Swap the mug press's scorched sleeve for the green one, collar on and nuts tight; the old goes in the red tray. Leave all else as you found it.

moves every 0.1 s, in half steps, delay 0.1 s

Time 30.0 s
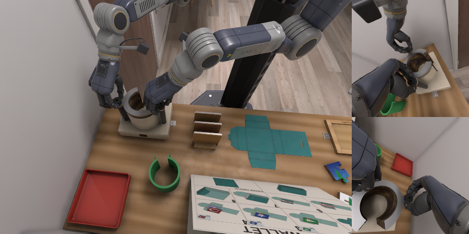C560 R447618333500600501468501405020t517530623i524565625m506565624r490541558l478541553e497575421 L483618330500600501598500521021t515471624i521435625m504434625r488439622l472437610e580582360

R501498501497444500500i499495499 L500500500497446500500t502494499i500504499
R501498501499472499500t498507498r499501499 L500500500500474500500t501495499i500503499m500499500
Rt498506499i499496499 Lt501496499
Lt501497499i499502499
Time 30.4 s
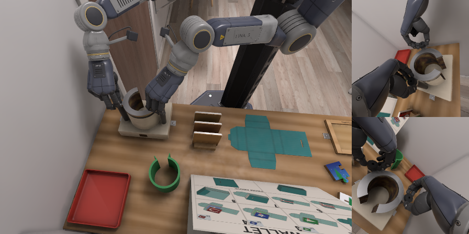C560 R447618334500600500509500400021t516529624i523565625m506565625r490542556l478542551e490570419 L483618330499600500581501558022t515472624i521435625m504434625r488439622l472437610e580582365

Rt499508498m500495499r500501500 L501500501499500499500
Rm500496499 Lt502495499m500501500
Rt499506498 Lt502491498i500504499m500502500
R501498501500510500500t500503499i500498499m500498499 L503498500500508500500t501495499i500503500m500501500
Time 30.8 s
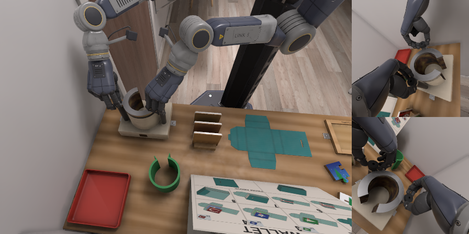C560 R447618334500600500509500400021t516529624i523565625m507566625r490543556l478542551e490570419 L483618330500600500581500559023t515472624i521435625m504434625r488439622l472437610e580582365

R501498501500528500500t500501500i500499500m500499500 L503498500500526500500t499500500i500501500m500499500
R503500500501550501500t500499500i500501500m500501500 L501500499500552500500t500502500i500499500m500498500r500498500l500498500
R503498497501576501500t500497500i500503500m500502500e562532497 L501500501501580499500t499503500i500497500m500496500r500497500l500497500e503498456
R503498497500594500500m500503500e584530476 L504500502500596500500t499503500m500498500r500497500l500497500e497492432
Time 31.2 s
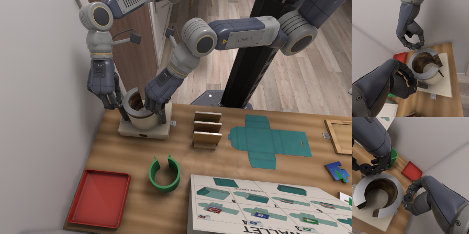C560 R447618334500600500487500401023t516528624i524566625m507566625r490543556l478542551e494573421 L483618330500600500591500540024t516473624i521434625m504433625r488439622l472437610e580582363

R501500499500600500500e583518463 L506500497501602501500i500498500
R501500499501600501500m500501500e574504450 L506500497503602500500r500498500l500498500
R503500500501600501500t500499500r500499502l500499501e554490444 L503498500501600501500i500499500r500493500l500493500
R503500500501596501500 L501496501501598501500m500499500
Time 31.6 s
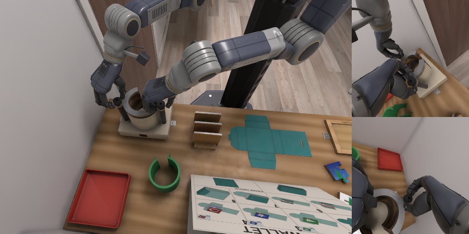C560 R447618333501600500418501443028t515525624i524569625m507569625r490543556l478542551e514577411 L484619330500600499591499458030t515476624i521432625m504431625r487435622l472434610e573577347

R503498500501584501500 L501496501503586500500
R503498500501568501500l500500501 L503496500501568499500r500499500
R503498500503540500500 L503498500500540500500
hold
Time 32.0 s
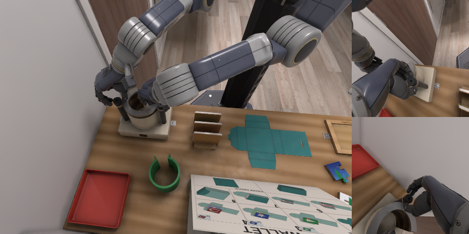C560 R447618333500600500400500497029t515524624i524569625m507569625r490542558l478541552e515572402 L483618329500600500552500415031t515476624i521431625m504430625r487430622l472428610e562568338

Rl501500500
hold
Rr500500502l501499502 L503498503
Ri500501500r500500503l501498503
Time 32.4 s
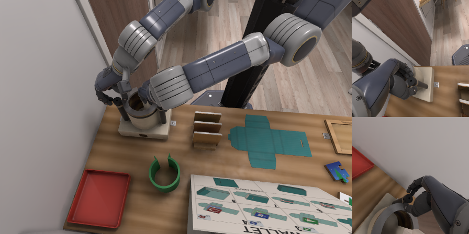C560 R447618333500600500400500500029t515525624i524569625m507569625r490542558l478541552e515571401 L484618329500600500550500413031t515476624i521431625m504430625r487430622l472428610e562567338

Rm500499500r500498508l501498507 Lt500499500i500501500r500504500l501505500
R501498501500498500500t501513497i499494499m499493498r500498505l501499504 L501500501500498500500t501486497i500507498m500503499
R503498503499486501500t500502500i500497500m500497500r500499504l500500504 L501498501500486500500t500497500i500503500m500503500l500503500
R503498503499468501500t501512497i499495499m500494498l500500501 L501498501500468500500t501488497i500506498m500503499l500501500
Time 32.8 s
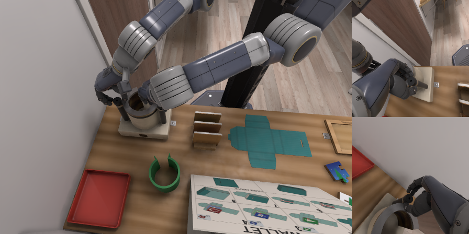C560 R447618333501600501400501499026t516526624i524568625m506567625r490540565l479539558e515571401 L484618329500600500551500414027t515473624i521433625m504431625r487433622l473431610e562568338

R500498503500446500500t502528490i499489497m500488495r500501498l500501498 L501498504500446500500t503474491i499514496m500506498r500503500l500503500
R500498503500420500500t503535485i498485495m499484493r500500497e487522548 L501500504500420500500t505463483i499520493m500509497
R498498504499402499500t502531487i498487495m499486493r500500497l501501497e462520560 L498498504499404499500t505469486i499518494m500507498
R498498504499398499500t501529488i498487496m499485494r500500497l501501498e441510557 L496498504497400500500t505472488i499519494m501508498r500503500l500502500
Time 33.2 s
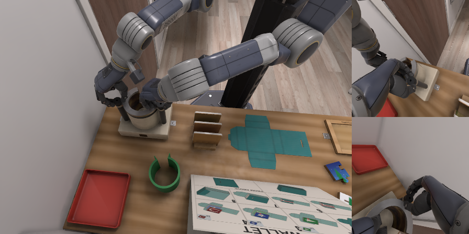C560 R447618333500600501409501459019t517530623i524564624m506565624r490541564l479540557e514576409 L484618329500600501581500442020t514468623i521434625m504434624r488436622l472434610e571575345

R497498503497398500500t499523492i499490497m500488496r500500497l501501498e428496548 L496498504499400501500t504478492i499515496m501507498
R497498503497402500500t498519494i499492498m500490497l500500498e427482530 L494498503499404501500t503482494i499513497m501505499e522516559
R498498504499408499500t497514496i499495499m501493498r500500497l500500498 L496498501499408501500t502487496i499509498m500503499e502508561
R500498503499418499500t496510497i499497499m500495498l500500498 L496500501499420501500t502491497i499507498m500501499
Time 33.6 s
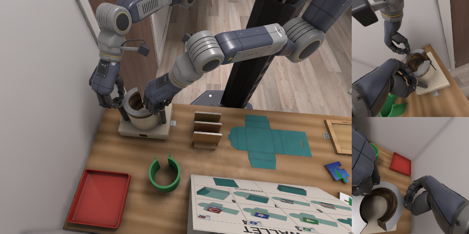C560 R447618333500600501463501407019t518530624i524564624m506565625r490541560l479541555e501576420 L484618330500600500599500513020t515469624i522434625m504434624r488438622l472436610e581582358

R499498501499434499500t495506499i500498500m500496499r500501497l500501498 L497500500499436499500t502494499i499505499m500501500
R499498501499462499500t496504499i500499500m500497499l500501498 L499498499499462499500t502495499i499503499m500499500
Rt496504499r500501499 L500498500
Rt496503499i500499500m500498499r500501500
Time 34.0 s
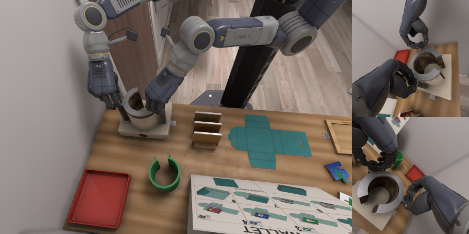C560 R447618333500600500510500401021t517529624i524565625m506565625r490541557l478541552e492570417 L483618330500600500582500557022t515472624i521435625m504434625r488439622l472436610e580582363

Rr500501501l500500501
R499498501500504500500t497502499 L500500500500504500500t501494499m500501500
R499498501500520500500t500501500i499500500m500499500r500499500 L500500500500520500500t500498500i500501500
R501500501500540500500t501500500i500501500m500501500r500499499l500500499 L501500501500540500500t500501500i500499500m500499500r500499500l500499500
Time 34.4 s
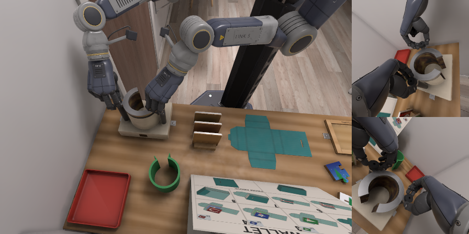C560 R447618333500600500510500400022t516528624i524565625m506566625r490542558l478541552e492570417 L483618330500600500582500557023t515472624i521435625m504434624r488439622l472436610e580582363

R503500500500566500500t501498500i500502500m500502500e551528507 L503500500500566500500t500502500i500497500m500497500r500497500l500497500e505498473
R501498499500588500500t501497500i500503500m500503500e575530490 L503500500500586500500t499502500i500497500m500496500e499494452
R503498497501598501500e583522472 L504498499500596500500m500498500
R504500499503602500500e578508458 L506498497501600501500m500501500r500499500l500499500
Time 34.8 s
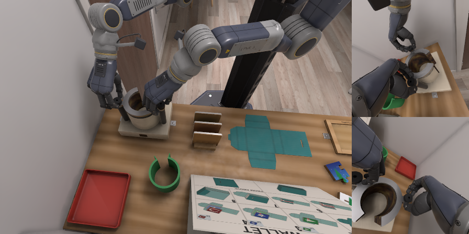C560 R447618333500600500463500407027t516526624i524568625m506568625r490541557l478541551e503576418 L483618330501600500599499513028t516474625i521432625m504432624r488436622l472434610e581581357

R503500500501602501500t499499500r500500502l501499502e567494446 L504498499501602501500t500502500m500501500r500494500l500495500
R501500501501600501500r500499504l501498503 L503498500501600501500i500499500m500500501l500494500
R503500500501590501500l501497503 L501498501501592501500
R501498501501578501500r500499506l500499505 L501498501503578500500l500498499
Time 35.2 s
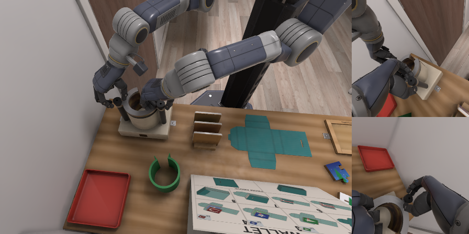C560 R447618333501600500406501467029t516524624i524569626m506569625r490540560l479540554e517575406 L484618329500600499575500434030t515476625i521431625m504431625r487431622l472428610e567573343

R503498500501556501500 L504496502501554499500
R504496502501526501500r500501503 L504496502500524500500
Rr500500502l501500502
R503498503r500500501
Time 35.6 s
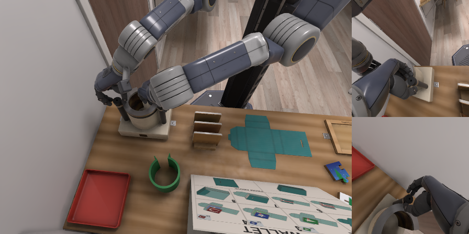C560 R447618333500600499400500500030t516524624i524569626m506569625r490540564l478539558e516572401 L484618329500600500550500413031t515476625i521431625m504431625r487430622l472427609e562568339

hold
Rl500500501
Rt500501500i500499500m500499500r500500501 Lt500498500m500501500r500504500l500505500
R501500501501498499500t500513497i499493498m500494498r500500499l500500499 L501500501500498500500t501486497i500506499m500504499
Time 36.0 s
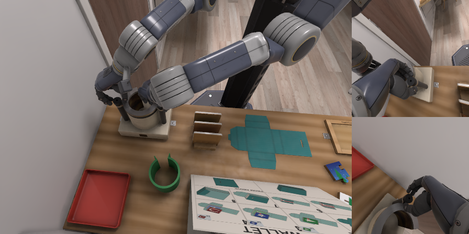C560 R447618333500600500400500500030t516524624i524569626m506569625r490540565l479539559e516571401 L484618329500600500550500414031t515476625i521431625m504431625r487430622l472427609e562568339

R503498503500486500500t499503500i500496500m500497500r500500501l500500501 L501498501500486500500t500496500i500503500m500504500l500503500
R503498503500468500500t500511498i499494499m500495499r500500499l500500499 L501498501500468500500t501489497i500505499m500503499l500501500
R500498503500444500500t502525491i499489497m500489496r500501498l500501498 L501498504500448500500t502478492i499511497m500506498r500503500l500503500
R500498503499420499500t503532487i498485495m500486494r500500497l501500497 L501500504499426499500t504471488i499515495m500507497
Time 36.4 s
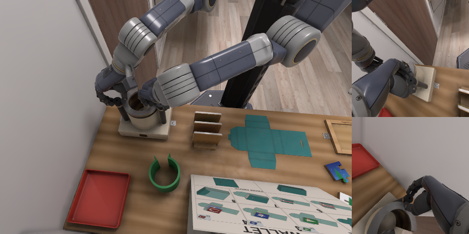C560 R447618333500600501402501482022t516528624i523565625m506565625r491540565l479539559e517573403 L484618329500600500565500424022t515470624i521433625m504434625r488434622l472432609e565570340

R498496504499402499500t501524491i499489496m500490495r500500497l501501497e465522560 L498498504497410500500t503477491i499512496
R498496504497394500500t500522493m499489496r500500497e435512563 L497498506499404501500t503479493i499513497r500503500l500502500
R500496503497394500500t499517495i499492498m499492497l500500498e422496551 L496498504500404500500t502481494i499512497
R500496503497398500500t498512496i499494498m500494498r499500497l500500498e415482535 L497498503500408500500t502484495i499510498m501506499
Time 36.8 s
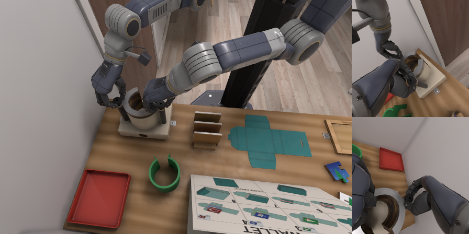C560 R447618333500600501440501420019t517530624i524564625m506565624r491540562l479540556e510577415 L484618330500600500598500482020t515468623i521434625m504434625r488437622l472435609e577579351

R498498504497406500500t498508498i499496499m501496499l500500498 L496498501499412501500t502487496i500507498m501504499e516510540
R497498503499420499500t497505499i499498500m501497500r500500497l500501498 L497498500499424501500t502490497i500505498m500503499
R499496501499438499500t497504499m500497499r500501498l500501498 L497498500497442500500t501493498i500503499m500501499
R499496501497466500500 L499498499497468500500t501495499i499502500
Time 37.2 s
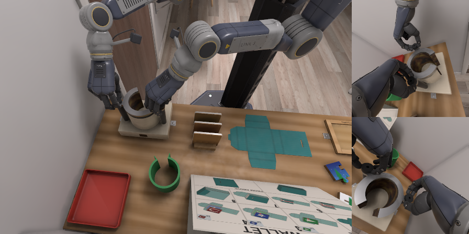C560 R447618333500600501501501400021t517529624i524565625m506566625r490540559l479540553e495572418 L484618330500600501591500542021t515470624i521434625m504435625r488439622l472436609e582582360

Rt497503499i500498499m500498499r500502499 Lt501494499m500501500
Rt497503499r500501500l500500501 L500498500t501489497i499504499m500502500
Rr500501502 Lt501490498m500501500
R500498500500506500500t498502500i499498500m500498500r500500501 L500500500500506500500t501494498i500502499
